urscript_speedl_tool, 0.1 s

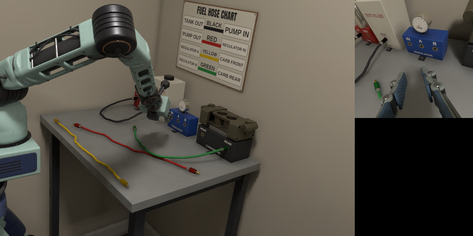R -1 474 1293, 20 58 79, 97 -1 -24, 32. Base. Camera 580, 4 34 94, 99 -12 0

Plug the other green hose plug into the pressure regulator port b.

speedl(in_tool([0.018, -0.202, 0.088, 0.47, -0.02, -0.32]), a=5)
rq_move(196)
set_base([0.000, 0.000, 0.00])
